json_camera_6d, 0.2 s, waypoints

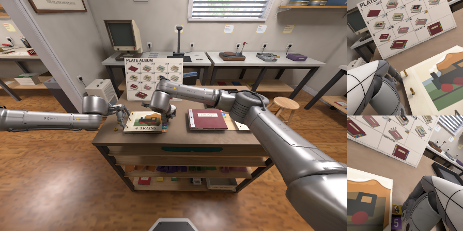R -38 30 700, -5 74 67, 42 -59 69, 0, tips 22 48 87, 18 56 136, 7 47 80, -11 44 72. L -281 29 701, 22 72 66, 5 67 -74, 62, tips 10 3 134, 14 -103 135, 6 -47 74, -11 -44 65. Base. Head 0 42. Camera 516, 0 -74 -67
{"right": {"position": [-0.038, 0.030, 0.700], "rotation": [-0.908, -0.311, 0.280, 0.416, -0.594, 0.688], "gripper": 0.000, "thumb": [0.022, 0.048, 0.087], "index": [0.018, 0.056, 0.136], "middle": [0.007, 0.047, 0.080], "ring": [-0.011, 0.044, 0.072]}, "left": {"position": [-0.281, 0.029, 0.701], "rotation": [0.974, -0.197, -0.109, 0.053, 0.670, -0.741], "gripper": 0.062, "thumb": [0.010, 0.003, 0.134], "index": [0.014, -0.103, 0.135], "middle": [0.006, -0.047, 0.074], "ring": [-0.011, -0.044, 0.065]}, "base": [0.000, 0.000, 0.000], "head": [0.001, 0.732]}

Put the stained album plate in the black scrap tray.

{"right": {"position": [-0.042, 0.022, 0.693], "rotation": [-0.910, -0.311, 0.274, 0.411, -0.595, 0.691], "gripper": 0.000, "thumb": [0.022, 0.048, 0.087], "index": [0.020, 0.045, 0.132], "middle": [0.007, 0.047, 0.081], "ring": [-0.011, 0.043, 0.072]}, "left": {"position": [-0.275, 0.022, 0.694], "rotation": [0.974, -0.185, -0.128, 0.031, 0.673, -0.739], "gripper": 0.059, "thumb": [0.010, 0.001, 0.135], "index": [0.017, -0.102, 0.136], "middle": [0.006, -0.047, 0.074], "ring": [-0.011, -0.044, 0.065]}, "base": [0.000, 0.001, 0.000], "head": [0.003, 0.733]}
